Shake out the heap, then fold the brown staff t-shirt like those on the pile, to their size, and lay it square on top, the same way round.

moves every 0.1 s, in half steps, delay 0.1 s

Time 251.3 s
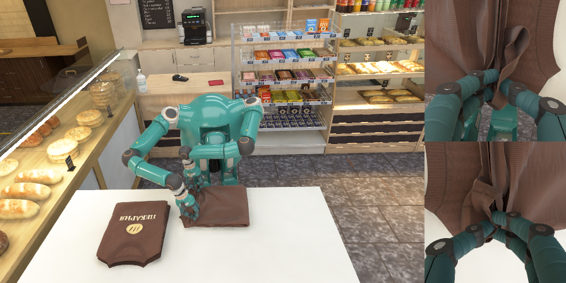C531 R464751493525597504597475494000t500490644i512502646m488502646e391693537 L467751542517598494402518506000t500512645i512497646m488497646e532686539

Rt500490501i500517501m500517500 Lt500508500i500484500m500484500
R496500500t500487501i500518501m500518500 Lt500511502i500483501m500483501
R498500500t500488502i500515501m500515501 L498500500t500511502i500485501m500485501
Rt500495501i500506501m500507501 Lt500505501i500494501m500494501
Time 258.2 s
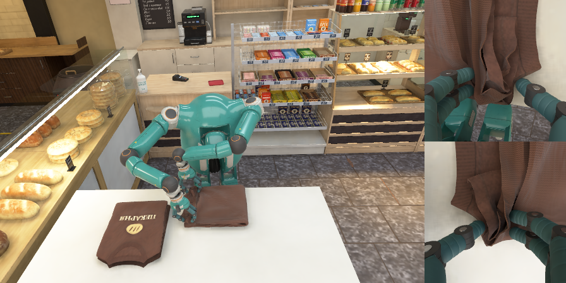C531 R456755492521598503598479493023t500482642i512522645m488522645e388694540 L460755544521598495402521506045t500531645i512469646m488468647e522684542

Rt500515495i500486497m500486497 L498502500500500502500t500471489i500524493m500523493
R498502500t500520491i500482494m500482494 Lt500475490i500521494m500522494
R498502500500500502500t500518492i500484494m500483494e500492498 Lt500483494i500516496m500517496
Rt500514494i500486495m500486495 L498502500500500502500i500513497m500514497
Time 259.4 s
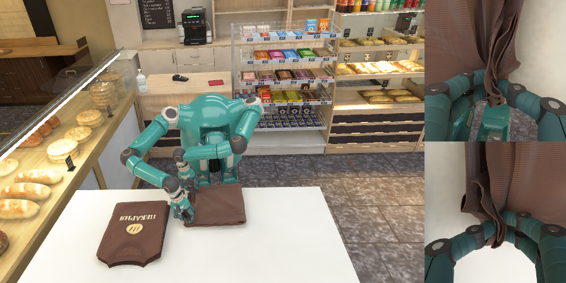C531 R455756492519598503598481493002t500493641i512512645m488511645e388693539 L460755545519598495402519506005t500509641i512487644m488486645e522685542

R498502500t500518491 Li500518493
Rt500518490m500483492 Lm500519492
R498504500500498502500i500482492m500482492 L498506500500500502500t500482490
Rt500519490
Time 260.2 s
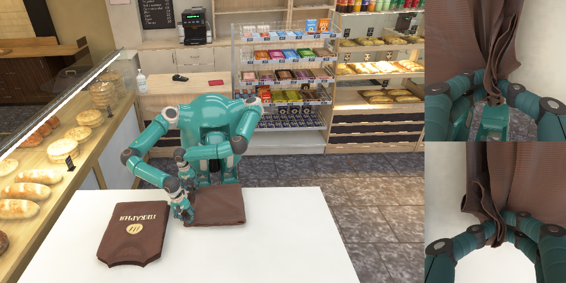C531 R455756492518598503598482494002t500493642i512512645m488512645e388693539 L459755545518598496402518506005t500509642i512488645m488486645e523685541

Rt500519489
Ri500481492
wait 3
Rm500481491
hold
hold
R504490498500500502500 L504494500500500502500
R510478498500500504500 L508482500500500504500
R514472498500500506500 L510476498500500506500i500518492m500519492
R514470500 L512472498500500506500t500481490i500518492
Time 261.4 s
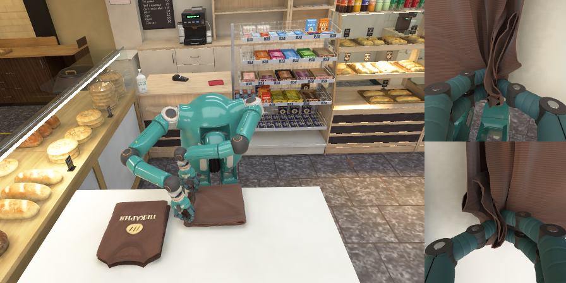C531 R456753492516599503599484494002t500493642i512512646m488511645e390691537 L460753545516599495401516506004t500509642i512488645m488487645e526683540

R512468500500500506500 L512470500502500508500
R512466498502500508500 L510468500502500508500
R512466498502500510500 L510466498502500508500i500518492
R510468498502500510500 L512466498502500508500m500519492
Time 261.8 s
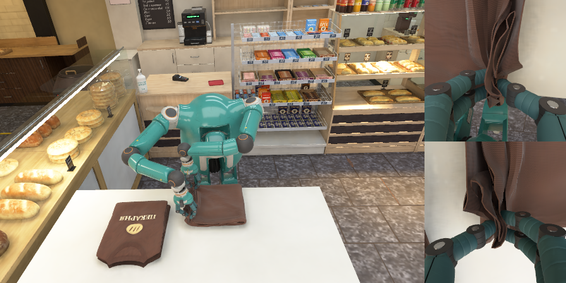C531 R459746492511599503599490494002t500493642i512512646m488511645e393687534 L463746544510599496401510506003t500509642i512488645m488487645e532680538

R512468500502500510500 L512466500502500510500
R512466500500500510500 L510466500500500510500t500480489
R512466500500500508500 L512466498500500508500i500519491
R510470500502500508500 L510468498502500508500m500519491
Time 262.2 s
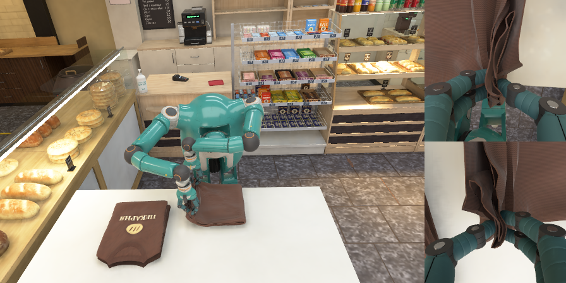C531 R461738492503600503600497494002t500493642i512512645m488511645e398683531 L465738544503600496400503506003t500509642i512489645m488488646e538677536

R506482500 L506482500i500519492
R502494500500500502500 L502494500
L500500500
Li500519491
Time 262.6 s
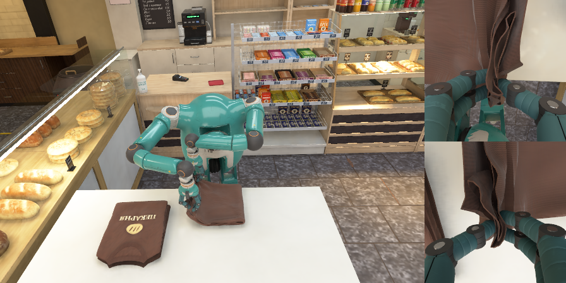C531 R462735492500600504600500494002t500493642i512512645m488511645e400682530 L466735544500600497400500506003t500509642i512489645m488488646e541676536

hold
hold
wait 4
R510466496500502500500 L514466496500504500500
R520432492500504500500 L528432491500506500500
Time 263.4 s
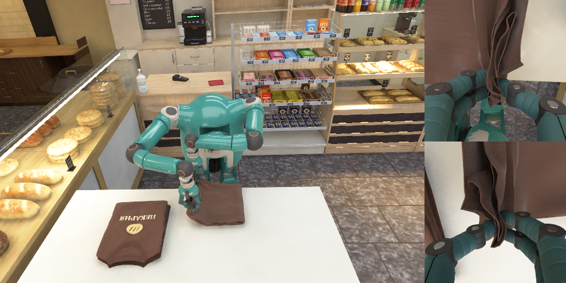C531 R462734492500600504600500494002t500493642i512512645m488511645e400681530 L466734544500600497400500507003t500509642i512489645m488488646e542675536

R528418491500506500500 L534418489498506502500
R528422491502506500500 L534422489500506500500
R524420491500506500500e530446487 L534420489500506500500
R522420491500506500500e528432491 L532420489500506500500
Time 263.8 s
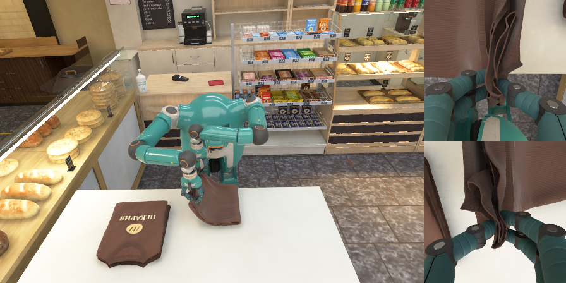C531 R468717490501600504599500490002t500493642i512511645m488511645e407671527 L474717542500600496401500511003t500509642i512489645m488488646e549665535

R524420491500506500500e530432495 L534420491e530448507
R524420493500506500500e530432499 L532420489500506498500e530434511
R512424492498512496500e516442504 L530424485500512496500e524432515
R498430490498518494500 L528430483500518492500e516430518
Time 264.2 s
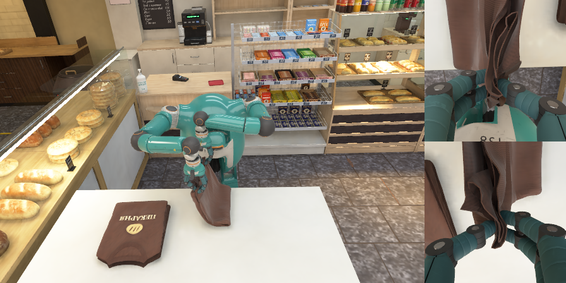C531 R473699488501600503599500485002t500493642i512511645m488511645e412657526 L481699539500600496401501516003t500509642i512489645m488488646e555652537

R490432490498520492500 L524432481498520490500e512430520
R490432490496520490500e494454514 L525432479496520490500e509428526
R492430490496518490500e494452516 L527432479496518490500e509426530
R492426492496518492500e500458514 L528428481496518492500e509432532
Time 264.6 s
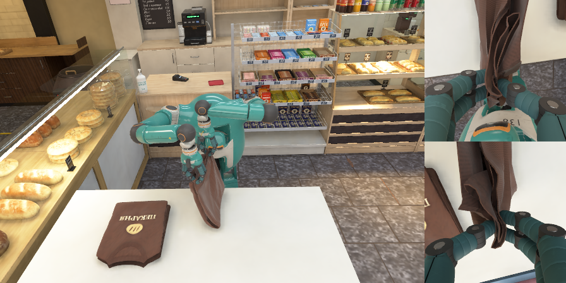C531 R471684485508600501595493470002t500493642i512512646m488511645e411647529 L487684535506600494405507530003t500509642i512489645m488488646e558636543

R494436492498520492500e502472508 L528434481498520490500e507442530
R492434490496522490500i500481491e500472510 L527434479496520490500e503438536
R484448494494524490500e484480514 L519448476494522490500e499446534
R476462501492524490500 L513462474492526490500e493458528
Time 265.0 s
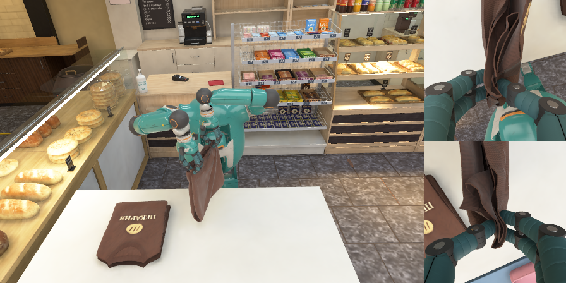C531 R470670483514599497589485456002t500493642i512512646m488511645e410642531 L492670530511599490411514543003t500509642i512489645m488488646e559623550

R472474503492526490500 L511472474492526488500e493470522
R472472501492526488500 L513470472490526488500e494476518
R474470501492526488500 L513470472490528488500e494476518
R474474501492526488500 L513474472490528488500e496476518
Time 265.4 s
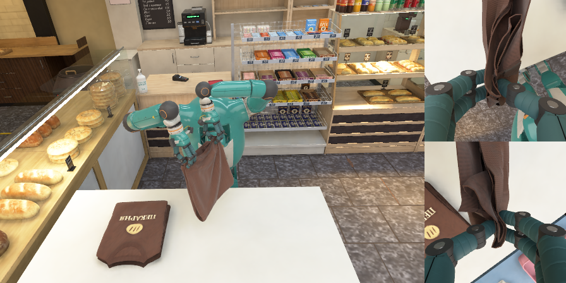C531 R464663484521597487577475441001t500493642i512511646m488511645e401640536 L495663524517597482423525559003t500509642i512489645m488488646e557618554

R474470501492528488500 L513472474490526488500e500482516
R472470503492528490500 L511472474490526490500e498490508
R476478505490526492500 L507480472490526492500e502496504
R476494509490526494500 L503492470490526492500e502502498
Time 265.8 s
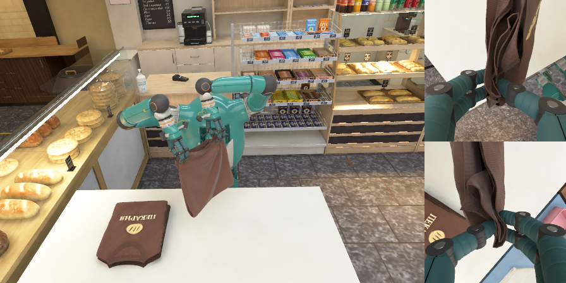C531 R458657484525594476561466429001t500493642i512512646m488511645e394639540 L498657518520594471438535571003t500509642i512489645m488488646e557615557

R476494511490526494500 L501494470490526494500e506502498
R476496511490526494500 L501494470490526494500
R478494511490526494500 L501494470488526494500
R478492511490526494500 L501494472488526494500
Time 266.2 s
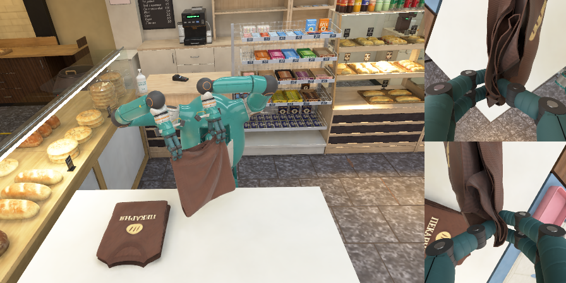C531 R453656486523590464545457421001t500494642i512511646m488511645e386639546 L498656511518590461455543578003t500509642i512489645m488488646e559616556

R476494511490526494500 L501496472490526494500
R476496511490526496500 L499496470490528496500
R478498515492528496500 L497496466490530498500
R482498518492530498500 L493498464492530498500
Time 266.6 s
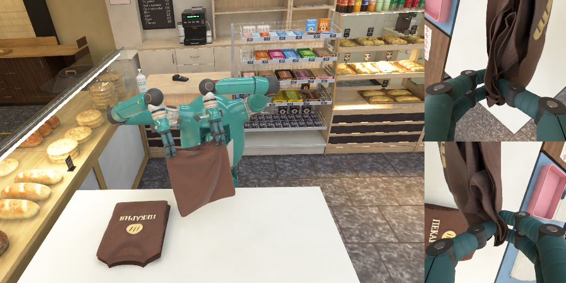C531 R448655488519586453526450418000t500494642i512511645m488511645e381639551 L497655504512586451473550582003t500509642i512489645m488488646e562617555

R482498518494532500500 L491500464492530498500
R482500518494532500500 L489502464492530498500
R482502518492530498500 L491500464492530500500
R484500518492528498500e492488518 L493500466492528500500
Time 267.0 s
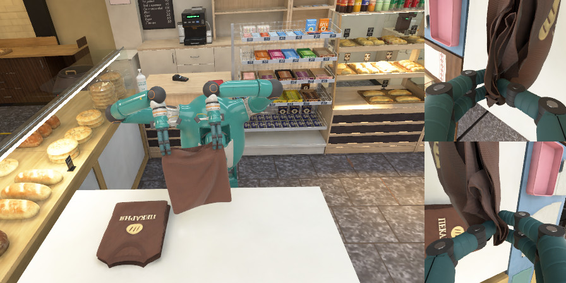C531 R444655492507583445506445417000t500494642i512511645m488511645e379638554 L495655496501584445493555583003t500509642i512489645m488488646e564621553

R490498512496518500500e498490510 L495498478494518500500
L498500492
hold
hold
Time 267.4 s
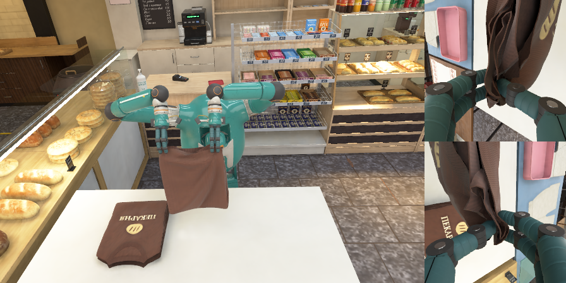C531 R442655494502582442497442418000t500494642i512511645m488510645e378637555 L494655492495582443501558582003t500509642i512489645m488488646e566622552

hold
R500500500
L500498502
L500498502
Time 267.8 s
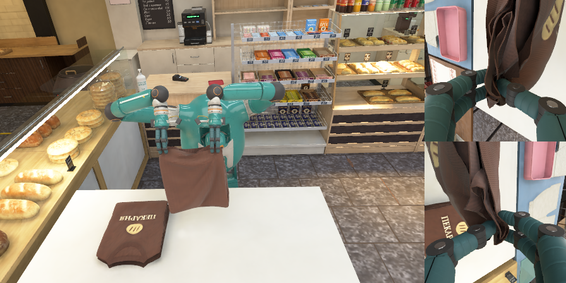C531 R442655494502582443497443418000t500494642i512511645m488510645e378637555 L494655492495582443501557582003t500509642i512489645m488488646e566622552

hold
hold
hold
hold
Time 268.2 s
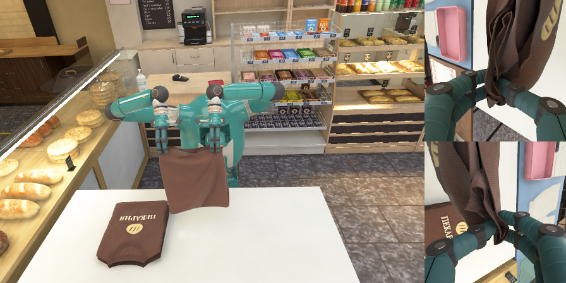C531 R442655494502582443497443418000t500494642i512511645m488510645e378637555 L494655492495582443501557582003t500509642i512489645m488488646e566622552

hold
hold
hold
hold
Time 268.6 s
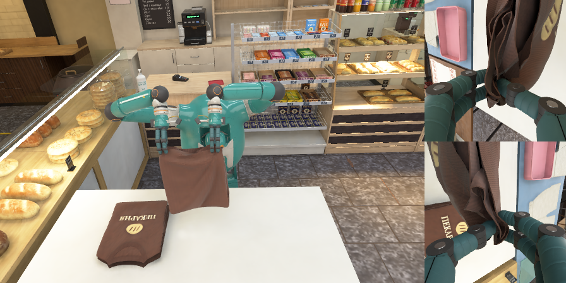C531 R442655494502582443497443418000t500494642i512511645m488510645e378637555 L494655492495582443501557582003t500509642i512489645m488488646e566622552

hold
hold
E499499
E493484
E481456
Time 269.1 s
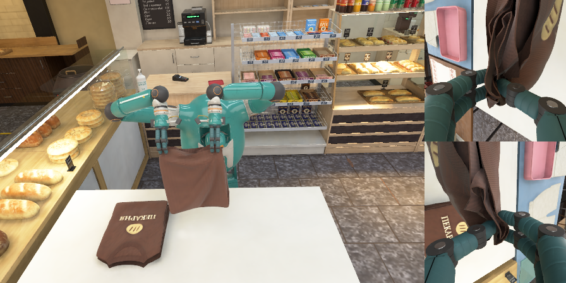C531 R442655494502582443497443418000t500494642i512511645m488510645e378637555 L494655492495582443501557582003t500509642i512489645m488488646e566622552

E467422
E455396
E451384
E454391
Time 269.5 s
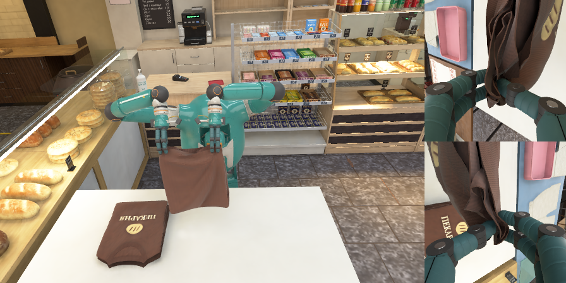C531 R442655494502582443497443418000t500494642i512511645m488510645e378637555 L494655492495582443501557582003t500509642i512489645m488488646e566622552

E464415
hold
hold
hold
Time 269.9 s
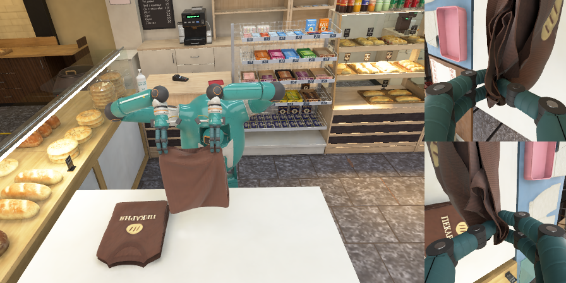C531 R442655494502582443497443418000t500494642i512511645m488510645e378637555 L494655492495582443501557582003t500509642i512489645m488488646e566622552

hold
hold
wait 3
B501497499
B501492497
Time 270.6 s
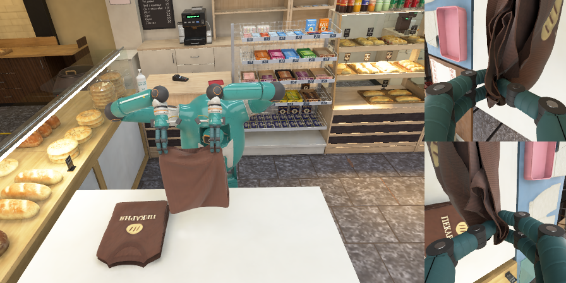C531 R442655494502582443497443418000t500494642i512511645m488510645e378637555 L494655492495582443501557582003t500509642i512489645m488488646e565622552

B502487495
B503482494
B504477493
B504473491
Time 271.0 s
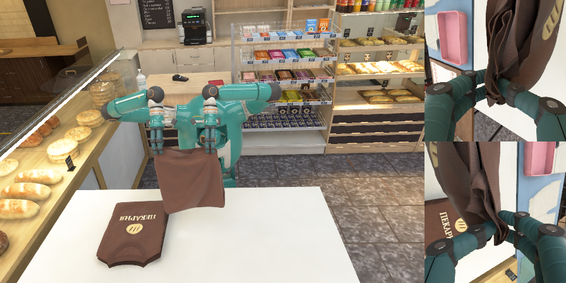C531 R434655493501582443496443418000t500494642i512511645m488510645e370637555 L486655491494582443502558582003t500509642i512489645m488488646e557622549

B505470490
B505468489
B505466488
B506464487
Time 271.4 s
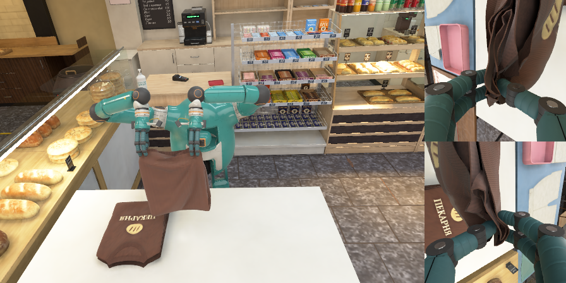C531 R417655491499582443493443418000t500494642i512511645m488510645e354637556 L469655487492582443505557582003t500509642i512489645m488488646e541622543

B506463487
B506463487
B506464488
B506466488
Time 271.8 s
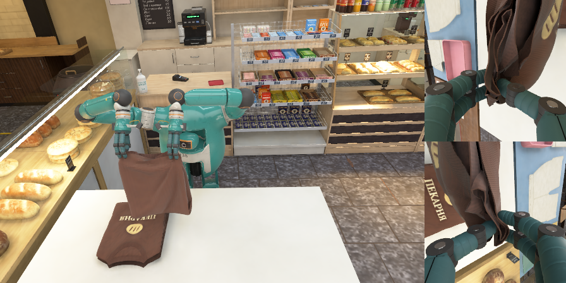C531 R396655490497582443490443419000t500494642i512511645m488510645e336637557 L448655484490582443508557581003t500509642i512489645m488488646e522622537

B505467489
B505470489
B504473491
B504477492
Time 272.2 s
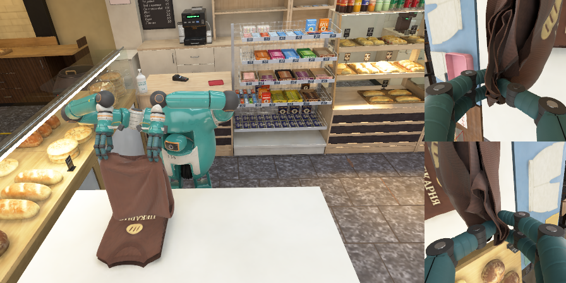C531 R378655489495582443487443419000t500494642i512511645m488510645e321637558 L430655482488582444511557581003t500509642i512489645m488488646e507622533

B503481493
B502486495
B501490497
hold
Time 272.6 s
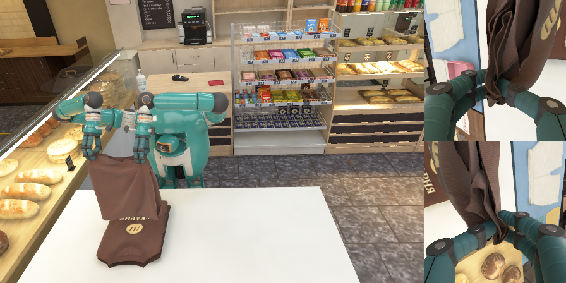C531 R368655489494582443486443419000t500494642i512511645m488510645e314637559 L420655481487582444513557581003t500509642i512489645m488488646e499622531

hold
hold
hold
hold
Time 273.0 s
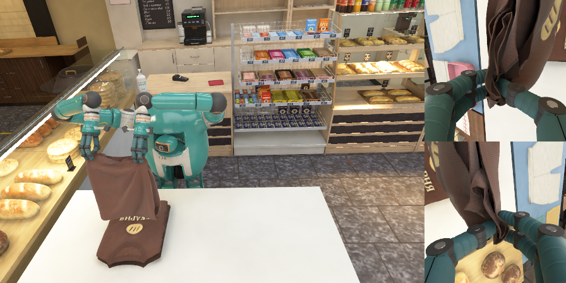C531 R368655490494582443486443419000t500494642i512511645m488510645e314637559 L420655481487582444513557581003t500509642i512489645m488488646e499622531

L498500501
hold
hold
hold
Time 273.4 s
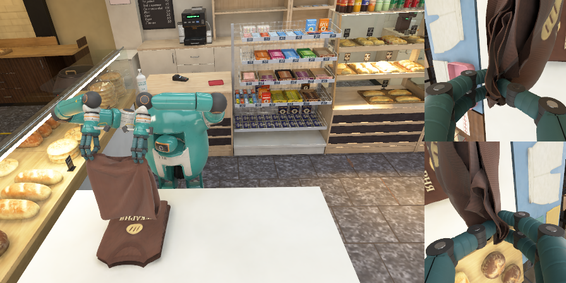C531 R368655490494582443486443419000t500494642i512511645m488510645e314637559 L419655481487582444513557581003t500509642i512489645m488488646e499622531

hold
hold
hold
E500502
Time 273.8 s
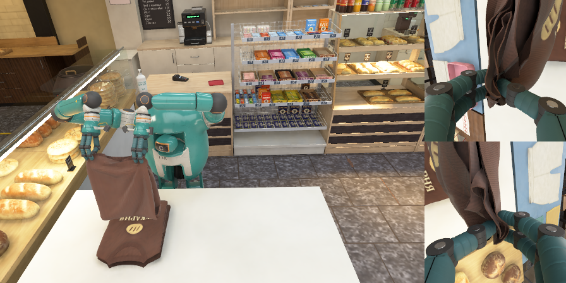C531 R368655490494582443486443419000t500494642i512511645m488510645e314637559 L419655481487582444513557581003t500509642i512489645m488488646e499622531

E500521
E500551
E500585
E500608
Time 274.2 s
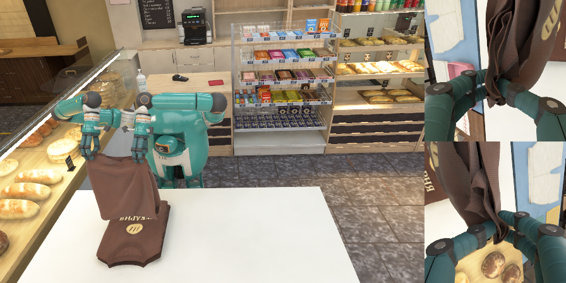C531 R368655490494582443486443419000t500494642i512511645m488510645e314637559 L419655481487582444513557581003t500509642i512489645m488488646e499622531

E500613
E500599
E500568
hold
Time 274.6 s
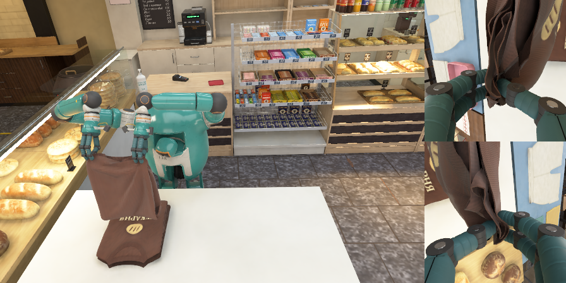C531 R368655490494582443486443419000t500494642i512511645m488510645e314637559 L419655481487582444513557581003t500509642i512489645m488488646e499622531

hold
hold
hold
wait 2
R497506523506496499500 L498510529506498499500
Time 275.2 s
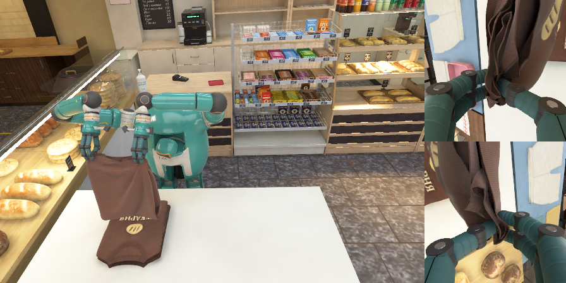C531 R368655490494582443486443419000t500494642i512511645m488510645e314637559 L419655481487582444513557581003t500509642i512489645m488488646e499622531

R494514546514492498500 L498520560514494498500
R493516558517492499500 L497522573517492499500
R493516558519492498500 L496522571519492498500
R494514555519492498500 L497522569519492498500t500479489
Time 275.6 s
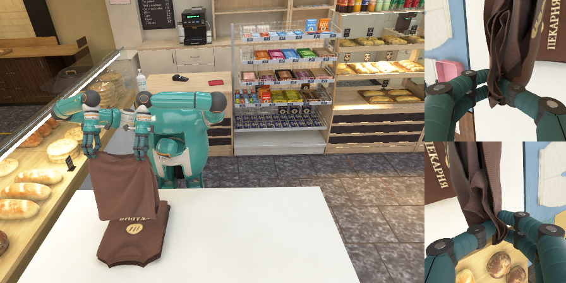C531 R367658499497587451490451413000t500494642i512510645m488510645e310638564 L419659494490587452509549587003t500509642i512490645m488488646e498621531

R494514555519492498500 L497522569519492498500
R492516556519492498500 L498522571519492498500m500519491
R494516555517492499500 L496524571519494498500t500479488
R494516555517492499500 L496524570519494498500i500519491e491494504
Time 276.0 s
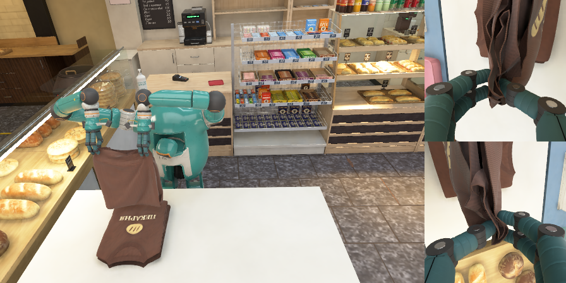C531 R365662512501593463495463407000t500494642i512510645m488510645e307638570 L419664509494593464504537593003t500509643i512490645m488488646e497620532

R494514551516492497500 L498522564516492497500
R496508530512494497500 L500512539510494498500
R498504510 L499504513
R500500500
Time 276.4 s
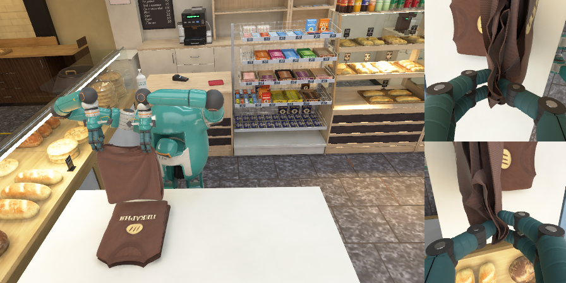C531 R364664521504596472499472404000t500494642i512510645m488510645e305639574 L418668520497596472500528596003t500509643i512490645m488488646e495619532

hold
hold
hold
R500500500
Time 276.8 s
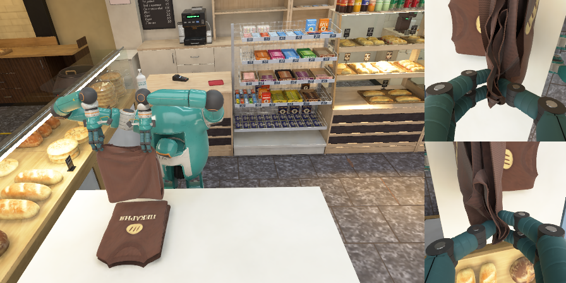C531 R364664521504596473499473404000t500494642i512510645m488510645e306639573 L418668520497596472500528596003t500509643i512490645m488488646e495620532

hold
hold
E499499
E490485
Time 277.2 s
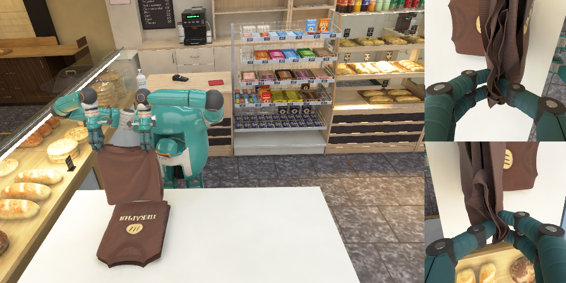C531 R364664521504596473499473404000t500494642i512510645m488510645e306639573 L418668520497596472500528596003t500509643i512490645m488488646e495620532

E476461
E463441
E461438
E473456
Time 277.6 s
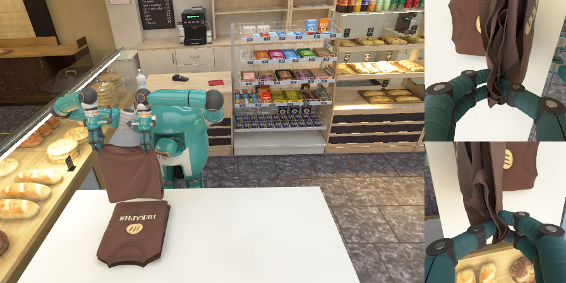C531 R364664521504596473499473404000t500494642i512510645m488510645e306639573 L418668520497596472500528596003t500509643i512490645m488488646e495620532

hold
hold
hold
hold
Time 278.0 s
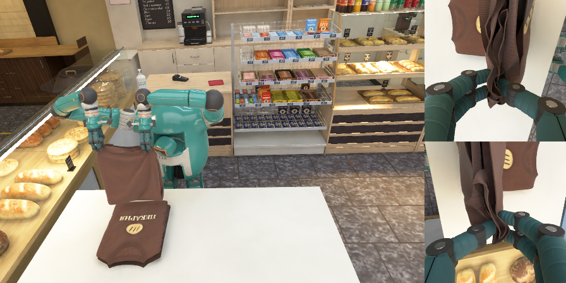C531 R364664521504596473499473404000t500494642i512510645m488510645e306639573 L418668520497596472500528596003t500509643i512490645m488488646e495620532

hold
hold
hold
hold
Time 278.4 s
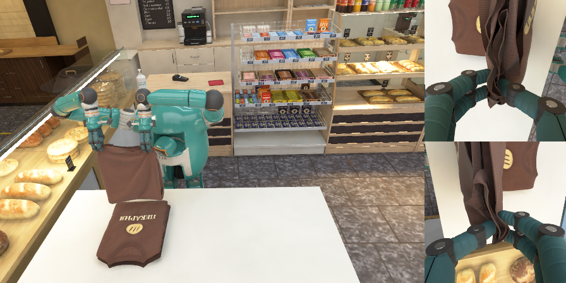C531 R364664521504596473499473404000t500494642i512510645m488510645e306639573 L418668520497596472500528596003t500509643i512490645m488488646e495620532

E500502
E501519
E504546
E506571
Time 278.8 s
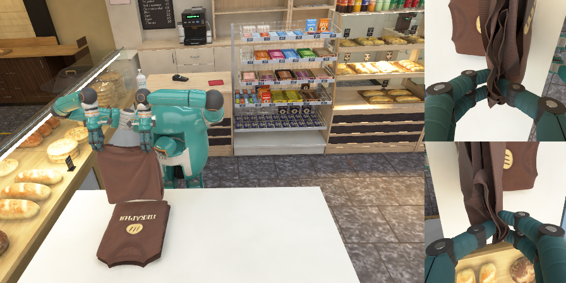C531 R364664521504596473499473404000t500494642i512510645m488510645e306639573 L418668520497596472500528596003t500509643i512490645m488488646e495620532

E507580
E506567
hold
hold
